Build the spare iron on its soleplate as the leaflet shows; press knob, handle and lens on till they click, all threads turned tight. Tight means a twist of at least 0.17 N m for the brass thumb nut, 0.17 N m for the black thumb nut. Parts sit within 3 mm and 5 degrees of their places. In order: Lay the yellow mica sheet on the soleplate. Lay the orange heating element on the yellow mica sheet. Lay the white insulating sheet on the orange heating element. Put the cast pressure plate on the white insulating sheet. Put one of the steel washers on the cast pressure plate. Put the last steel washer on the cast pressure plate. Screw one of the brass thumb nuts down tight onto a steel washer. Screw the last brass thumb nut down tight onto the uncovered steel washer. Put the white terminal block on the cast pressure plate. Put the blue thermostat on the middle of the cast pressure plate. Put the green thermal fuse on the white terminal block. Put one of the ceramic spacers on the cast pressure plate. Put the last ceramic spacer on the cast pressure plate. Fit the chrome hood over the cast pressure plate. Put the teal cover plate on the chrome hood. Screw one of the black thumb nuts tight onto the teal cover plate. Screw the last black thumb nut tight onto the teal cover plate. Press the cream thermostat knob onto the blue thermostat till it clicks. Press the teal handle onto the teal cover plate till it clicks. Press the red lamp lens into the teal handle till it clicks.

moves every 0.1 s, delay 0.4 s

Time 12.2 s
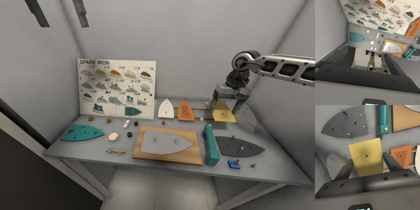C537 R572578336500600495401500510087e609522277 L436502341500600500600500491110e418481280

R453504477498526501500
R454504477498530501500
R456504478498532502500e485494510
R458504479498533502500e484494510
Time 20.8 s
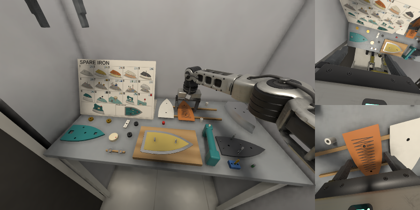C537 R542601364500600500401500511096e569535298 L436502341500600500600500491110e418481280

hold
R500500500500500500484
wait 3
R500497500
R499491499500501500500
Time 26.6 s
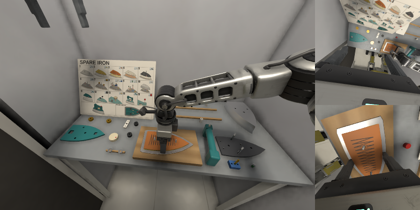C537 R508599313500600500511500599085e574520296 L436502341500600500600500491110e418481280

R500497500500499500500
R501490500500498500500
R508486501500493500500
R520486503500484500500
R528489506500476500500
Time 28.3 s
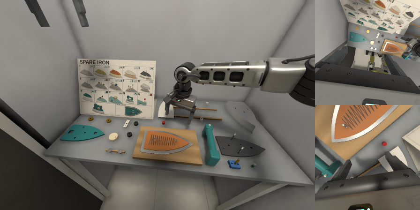C537 R524589340499600499412500548100e580522295 L436502341500600500600500491110e419481280

R492505515501492500500
R496506509501495500500
R498504504
R499501501500500500500
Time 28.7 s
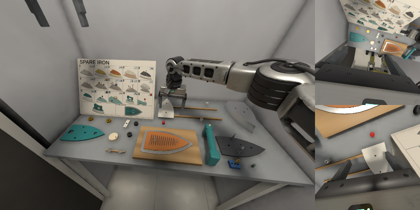C537 R518588355500600499402500518100e563526299 L436502341500600500600500491110e419481280

hold
hold
hold
B504500500
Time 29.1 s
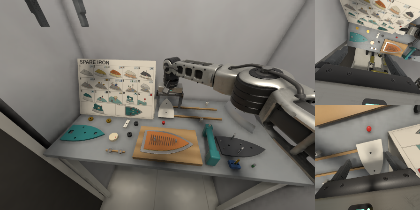C537 R516590360500600500400500509100e556529299 L436502341500600500600500491110e419481280

B515500500
B525500500
B527500500
B517500500
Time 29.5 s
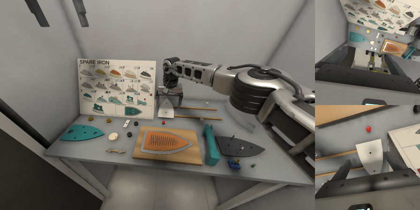C537 R516590360500600500400500510100e555529299 L436502341500600500600500491110e419481280

hold
hold
hold
hold
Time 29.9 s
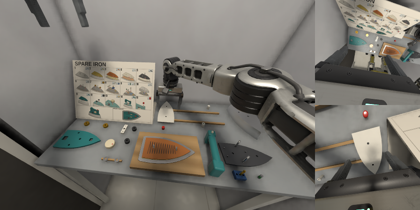C537 R516590359500600500401500510100e555529298 L436502341500600500600500491110e418481278

hold
hold
R500503500500500500497
R500507501
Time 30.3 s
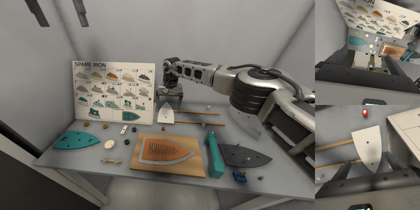C537 R516590360500600500400500510100e555529299 L436502341500600500600500491110e419481280

R500509501
R500508500
R500505500
hold
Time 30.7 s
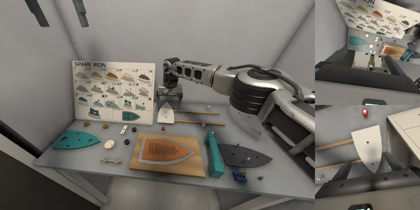C537 R516590360500600500401500510097e555529299 L436502341500600500600500491110e419481280

hold
hold
hold
hold
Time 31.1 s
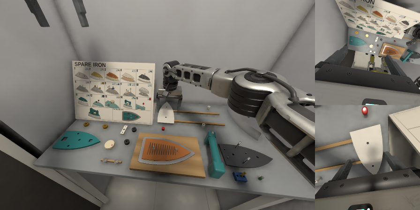C537 R516593360500600500401500510097e555531299 L436502341500600500600500491110e419481280

hold
R498504500
R496508500
R495513501
R495516501
R496514500
R498510500
hold
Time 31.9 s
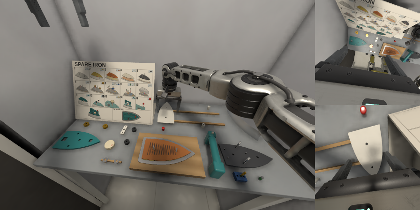C537 R515596360500600500401500510097e554532299 L436502341500600500600500491110e419481280

hold
hold
hold
hold
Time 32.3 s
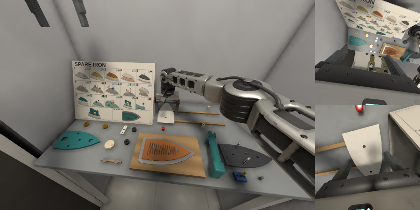C537 R514601360500600500400500510097e551536299 L436502341500600500600500491110e419481280

R500500500500501500483
hold
R500500500500500500500
hold
R500497500
R500491499
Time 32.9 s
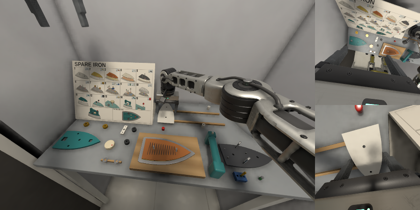C537 R514601360500600500401500511085e551536299 L436502341500600500600500491110e419481280

R500481495
R499471486
R497471474
R495480460
R494490451499506500500
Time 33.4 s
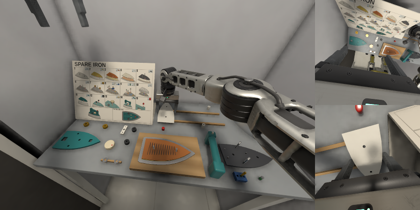C537 R514599360500600500401500510085e551535299 L436502341500600500600500491110e419481280

R494496448499517500500
R495498454499527500500
R496499464499534500500e513488495
R497500473499537500500e508489496
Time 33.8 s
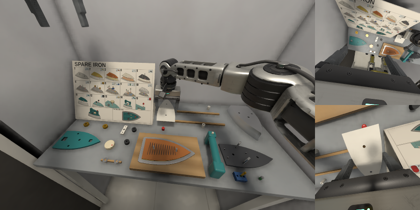C537 R512589349500600501401500510085e564526299 L436502341500600500600500491110e419481280

R497500479500538500500e505491497
R497500482500538500500e502492498
R498500485499537500500e502493498
R498499487499536501500e502493498
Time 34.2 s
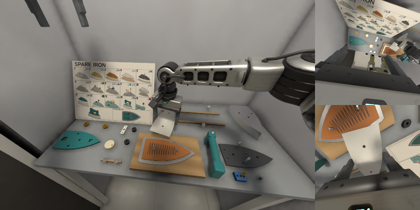C537 R510587330500600500410500544085e573520296 L436502341500600500600500491110e419481280

R498499487500535500500
R498500487500534500500
R498499489500532500500
R499500493500526500500
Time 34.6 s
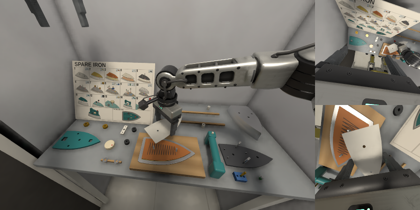C537 R509587322500600500447500585085e574517295 L436502341500600500600500491110e419481280

R499502499500516500500
R499506502500508500500
R500509502
R500508500
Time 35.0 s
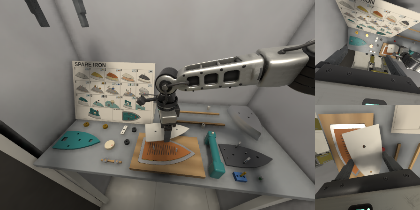C537 R509587317500600500495500600085e575514295 L436502341500600500600500491110e418481280

R500504500
hold
hold
hold
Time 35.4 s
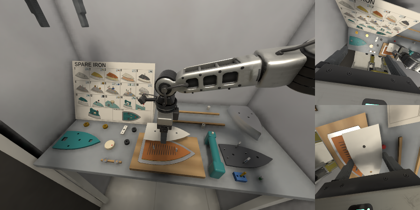C537 R508589317500600500511500599085e574514295 L436502341500600500600500491110e418481280

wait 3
R499500494
R499500487
R498499480
R498500475
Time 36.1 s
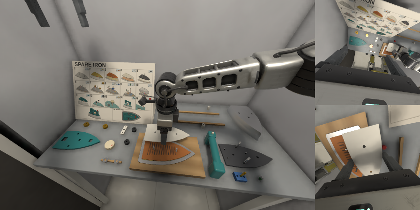C537 R508590317500600500511500599085e574515295 L436502341500600500600500491110e418481280

R498501477499501500500
R499502482e498496499
R499505488
R499508493
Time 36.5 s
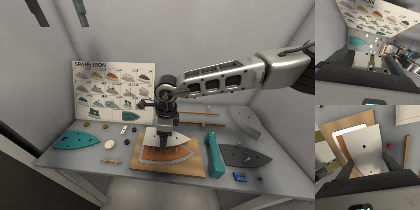C537 R508590310500600500511500599085e575514295 L436502341500600500600500491110e418481280

R500509497
R500507499
R500504500
hold
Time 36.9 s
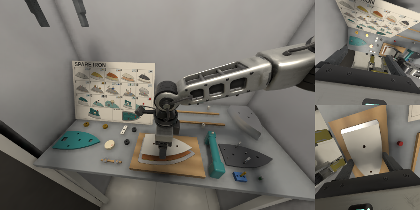C537 R507591304500600500511500599085e575512294 L436502341500600500600500491110e419481280

hold
hold
hold
R500504500
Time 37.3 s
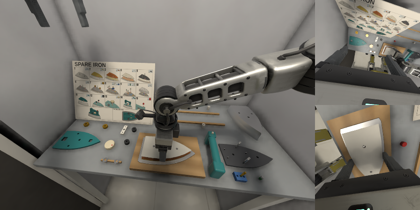C537 R507594303500600500511500599085e574514295 L436502341500600500600500491110e419481280

R500508500
R500509500
R500507500
hold
R500501500
hold
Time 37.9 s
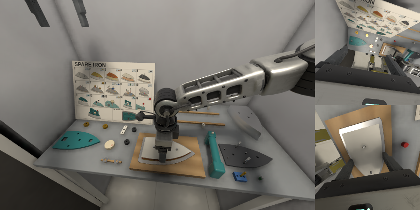C537 R507596303500600499511501599085e574515295 L436502341500600500600500491110e419481280

hold
R500500500500500500520
hold
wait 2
R500497500
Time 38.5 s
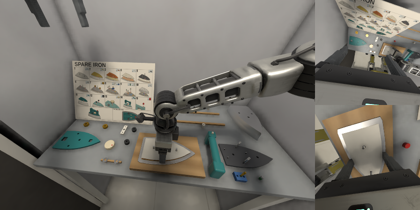C537 R507598303500600500511500599085e574516295 L436502341500600500600500491110e419481280

R500492500
R500489500
R500488500
R500491500
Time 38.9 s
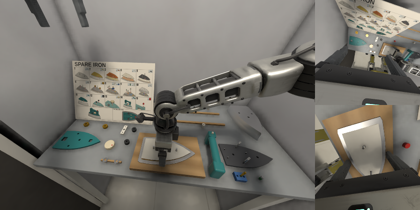C537 R507597303500600500511500599105e574516295 L436502341500600500600500491110e419481280

R500496500
R500499500
hold
hold
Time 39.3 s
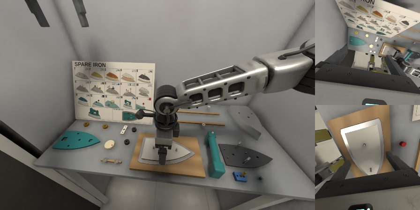C537 R507593303500600500511500599105e574514295 L436502341500600500600500491110e419481280

B496500500
B487500500
B473500500
B459500500
B448500500
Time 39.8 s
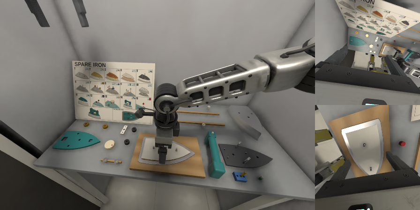C537 R507592303500600500511500599105e575513294 L436502341500600500600500491110e419481280

B441500500
B439500500
B441500500
B446500500
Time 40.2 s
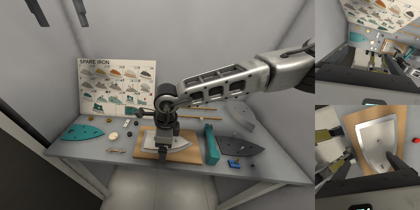C537 R507592303500600499511501599105e575513297 L436502341500600500600500491110e419481283

B455500500
B467500500
B481500500
hold
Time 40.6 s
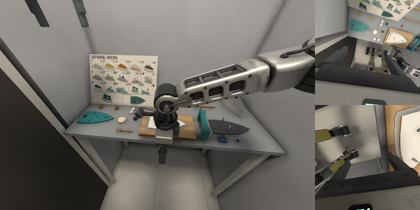C537 R507592303500600500511500599105e575513298 L436502341500600500600500491110e419481283

hold
hold
hold
hold
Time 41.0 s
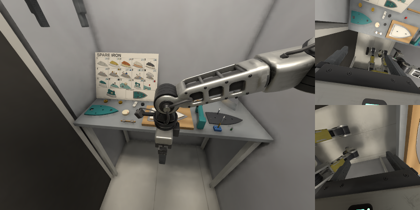C537 R507592303500600500511500599105e575513295 L436502341500600501600500491110e419481281

hold
R501493501
R503485502
R513477507
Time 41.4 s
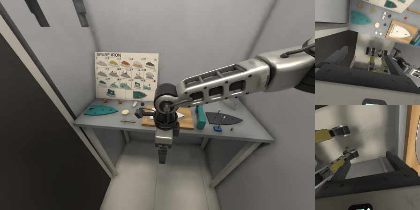C537 R507592303500600500511500599105e575513295 L436502341500600500600500491110e419481280

R524473513
R536479520
R544488525
R549495527
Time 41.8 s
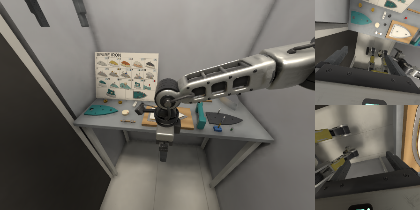C537 R508588304500600500511500599105e576512294 L436502341500600500600500491110e419481280

R549499527
R549501527e526505485
R549501527
R549500528
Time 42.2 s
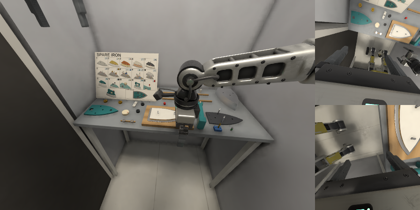C537 R524580313500600500511500599105e588510288 L436502341500600500600500491110e419481280

R549500527
R548500527
R548500527
R549500527
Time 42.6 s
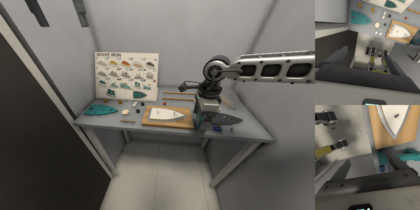C537 R545580324499600499511501599105e601512282 L436502341500600500600500491110e419481280

R548500527
R543501524e499503502
R537502521
R530505517
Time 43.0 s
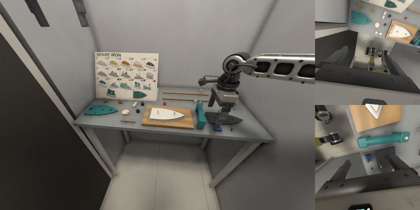C537 R567580336500600499511501599105e607516278 L436502341500600500600500491110e419481280

R523509513
R513512508
R505513504
R501508501
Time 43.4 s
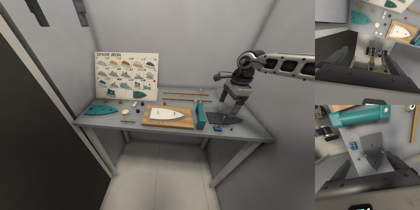C537 R584581346499600499511501599105e607518278 L436502341500600500600500491110e419481280

R500503500
hold
R500500500500501500500
hold
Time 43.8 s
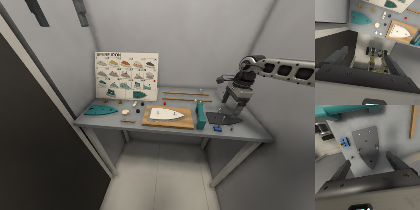C537 R589586349500600499511501599105e606522280 L436502341500600500600500491110e419481280

hold
R500506501
R500514502
R500521502
R500525501
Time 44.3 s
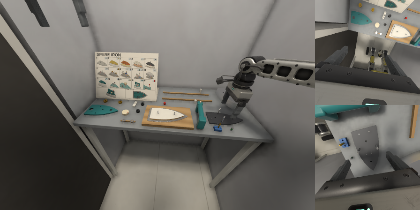C537 R589586349500600499512501599105e606522280 L436502341500600500600500491110e419481280

R500527500
R500526500
R500520500
R500513500
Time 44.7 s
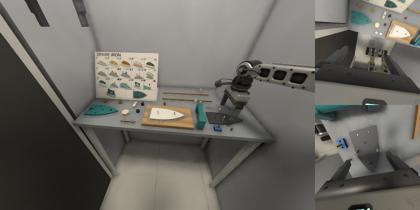C537 R589591350500600499512501599105e606524281 L436502341500600500600500491110e419481280

R500506500
hold
hold
hold
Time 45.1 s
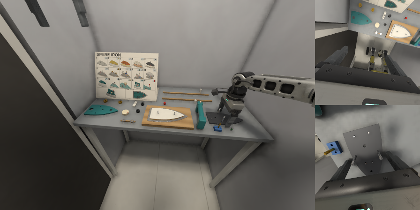C537 R589602350500600499512501599105e605529282 L436502341500600500600500491110e419481280

hold
R500501500500500500460
R500501500500500500460
R500501500500500500463
hold
R500497500
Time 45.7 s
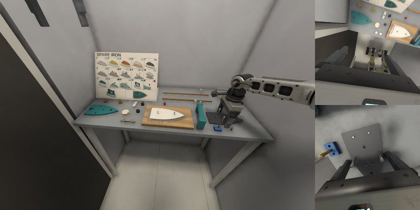C537 R589603350500600500512500599105e605530282 L436502341500600500600500491110e419481280

R500491500
R498477500
R496461501
R490452500e499476498
R482449498e496474500
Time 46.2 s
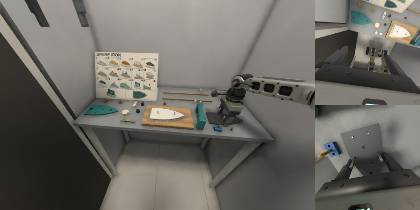C537 R589603350500600500512500599086e605530282 L436502341500600500600500491110e419481280

R469458496e493479502
R456476494e489485506
R448491493
R446496493
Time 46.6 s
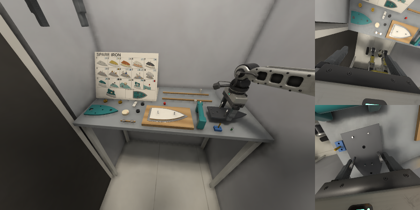C537 R587590349500600500513500599086e605524280 L436502341500600500600500491110e419481280

R445498492
R445499492
R446500492
R446499493
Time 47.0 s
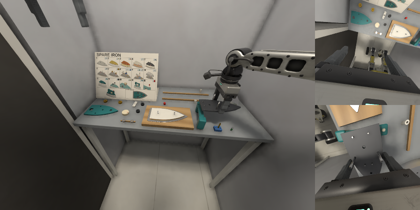C537 R570579347500600500512500599086e601517282 L436502341500600500600500491110e418481280

R445499493500499501500
R446499493e466496513
R448500493
R451501493
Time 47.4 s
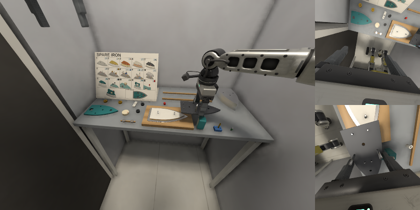C537 R547580344501600500512500599085e592516288 L436502341500600500600500491110e418481280

R459508494500499500500
R470516495
R483519497
R493517499
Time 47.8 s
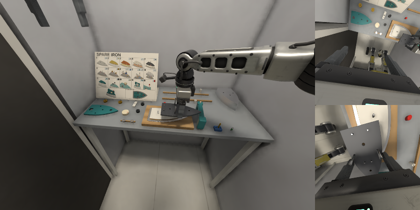C537 R524580341500600500512500599085e577515294 L436502341500600500600500491110e419481280

R498510500
R500503500
hold
hold
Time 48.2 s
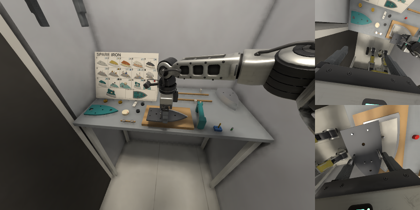C537 R510587339501600500511500599085e567518297 L436502341500600500600500491110e419481280

hold
hold
hold
hold
R501498505
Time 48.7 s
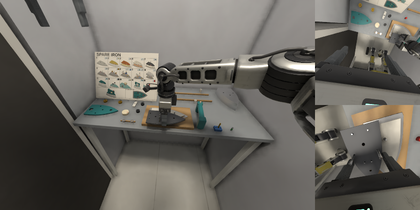C537 R510590339500600500511500599085e567520297 L436502341500600500600500491110e419481280

R502498511
R504498519
R505498523
R504498521
R503498515
R502498512
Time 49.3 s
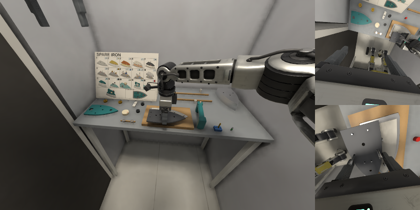C537 R511590342500600499511501599085e566521298 L436502341500600500600500491110e419481280

R502499510
R502501507
R501503505
R501504503
